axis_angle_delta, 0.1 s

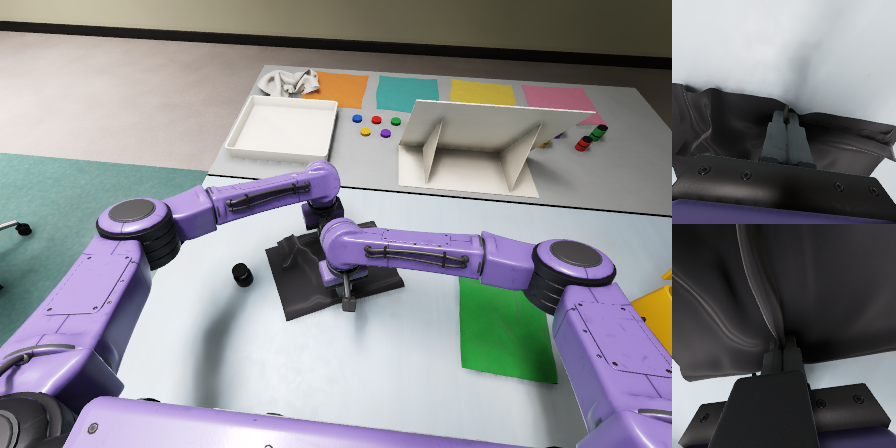R 409 20 14, 0 -1 -100, 38 -92 1, 6. L 557 83 15, 0 0 -100, 38 -93 0, 5. Base. Head 6 54. Camera 120 7 684, 58 6 -81, 10 -100 0

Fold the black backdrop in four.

right position: 0.1 0.0 -0.2; rotation: -0.78 0.62 0.03 0.2; gripper: 0.2
left position: 0.0 0.0 -0.2; rotation: 0.28 0.90 -0.34 0.2; gripper: 0.6
base: 0.0 0.0 0.0
